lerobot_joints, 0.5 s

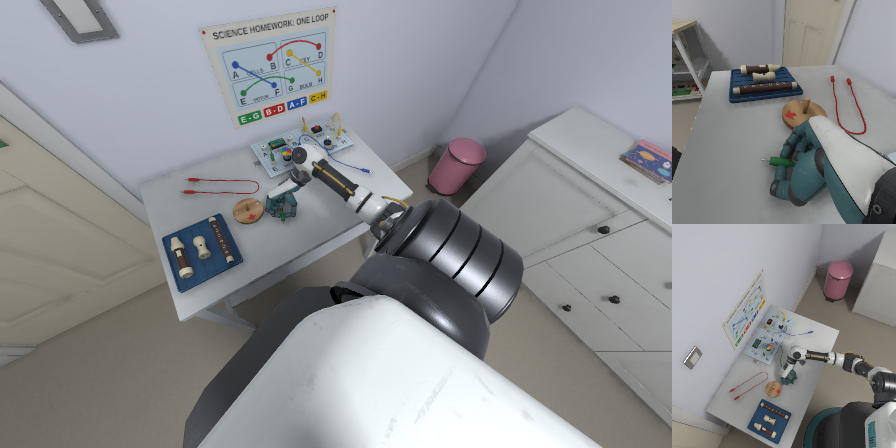R joints 13 35 91 80 -83 -25, 423 -276 -3, -32 42 -85, 80 61 0, 6, tips 17 26 107, 20 51 108, 7 43 74, -10 40 66, -21 39 59. Torso joints 278. Base. Head -52 57. Camera 76 -60 639, 26 -43 -87, -78 -62 7
{"j1.pos": 12.6, "j2.pos": 34.9, "j3.pos": 91.0, "j4.pos": 79.6, "j5.pos": -82.5, "j6.pos": -25.5, "grip.pos": 6, "thumb_x.pos": 17.3, "thumb_y.pos": 26.1, "thumb_z.pos": 106.5, "index_x.pos": 19.6, "index_y.pos": 51.1, "index_z.pos": 107.9, "middle_x.pos": 6.5, "middle_y.pos": 43.1, "middle_z.pos": 73.8, "ring_x.pos": -10.1, "ring_y.pos": 40.4, "ring_z.pos": 66.4, "little_x.pos": -21.5, "little_y.pos": 39.1, "little_z.pos": 59.3, "t1.pos": 278.0, "forward.pos": 0.0, "left.pos": 0.0, "turn_left.pos": 0.0, "pan.pos": -51.9, "tilt.pos": 56.8}

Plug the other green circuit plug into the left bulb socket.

{"j1.pos": 12.6, "j2.pos": 34.9, "j3.pos": 91.2, "j4.pos": 79.6, "j5.pos": -82.5, "j6.pos": -25.4, "grip.pos": 0, "thumb_x.pos": 18.3, "thumb_y.pos": 33.9, "thumb_z.pos": 104.5, "index_x.pos": 20.7, "index_y.pos": 45.1, "index_z.pos": 104.8, "middle_x.pos": 6.5, "middle_y.pos": 43.1, "middle_z.pos": 70.8, "ring_x.pos": -10.1, "ring_y.pos": 40.4, "ring_z.pos": 62.6, "little_x.pos": -20.5, "little_y.pos": 39.1, "little_z.pos": 56.3, "t1.pos": 278.0, "forward.pos": 0.0, "left.pos": -0.1, "turn_left.pos": 0.0, "pan.pos": -51.7, "tilt.pos": 56.8}
